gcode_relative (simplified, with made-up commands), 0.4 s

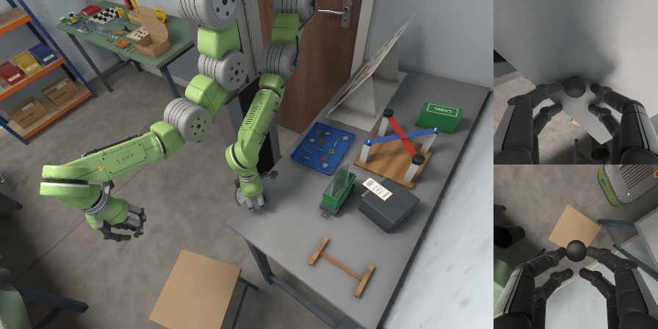R 79 -668 200, 0 1 -100, 56 83 0, 26, tips 18 -20 147, 18 22 147, -18 12 144, -18 -12 144. L 210 -325 15, 0 1 -100, 76 -65 0, 42, tips 18 29 147, 18 -29 147, -18 -29 146, -18 29 146. Base. Camera 601 -597 817, -51 36 -78, 74 65 -18

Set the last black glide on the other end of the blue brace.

T1 G91 G1 X0.0 Y0.0 Z0.0 A0.0 B0.0 C0.0 S12.0
T1 M100 (thumb) 0.0 0.6 0.0
T1 M100 (index) 0.0 -0.8 1.0
T1 M100 (middle) 0.0 -0.6 0.3
T1 M100 (ring) 0.0 0.7 0.3
T2 G91 G1 X0.0 Y0.0 Z0.0 A0.0 B0.0 C0.0 S38.6
T2 M100 (thumb) 0.0 -3.7 0.1
T2 M100 (index) 0.0 2.7 0.1
T2 M100 (middle) 0.0 1.4 0.0
T2 M100 (ring) 0.0 -3.1 0.1
